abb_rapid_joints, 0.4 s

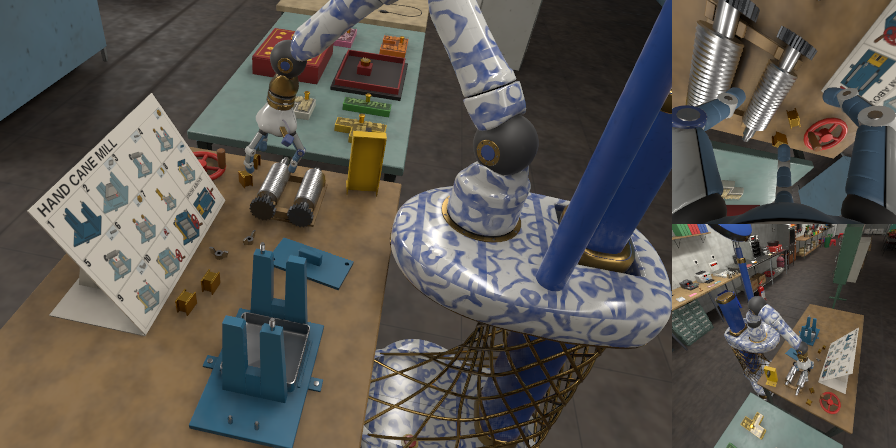R joints 38 37 29 106 -24 35 3, 538 -119 126, 16 2 -99, 99 0 16, 96, tips 0 -56 146, 49 28 146, -48 28 147. Torso joints 574. Base. Camera 247 861 807, 9 -76 -65, -98 -19 8
MoveAbsJ [38.4,36.9,29.2,105.6,-24.0,34.7,3.2], vmax, fine, tool0;
g_MoveTo 96.1;
Set_thumb [0.0,-56.0,146.3];
Set_index [48.7,28.3,146.5];
Set_middle [-48.4,28.0,146.8];
Set_torso [574.2];
Set_base [0.0,0.0,0.0];

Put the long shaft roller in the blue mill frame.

MoveAbsJ [37.8,40.1,26.8,103.1,-25.2,34.7,3.1], vmax, fine, tool0;
g_MoveTo 96.4;
Set_thumb [0.0,-56.5,146.6];
Set_index [48.7,28.3,146.4];
Set_middle [-48.4,28.2,146.5];
Set_base [-0.1,0.0,0.0];
